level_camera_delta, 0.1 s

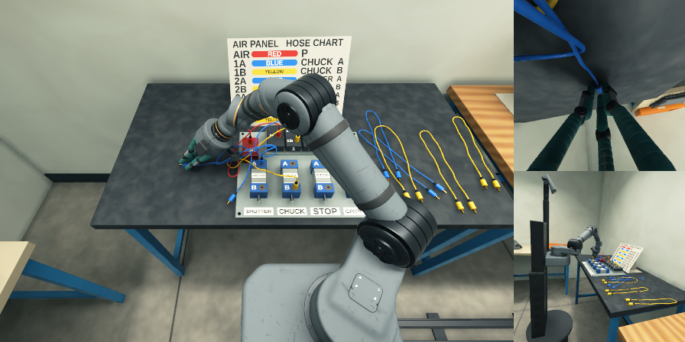R -235 669 504, -66 75 2, 35 33 -88, 17. Base. Head 0 55. Camera 689, 0 82 57, 100 0 0

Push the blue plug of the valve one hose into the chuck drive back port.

R500486500500501494483 B500500500
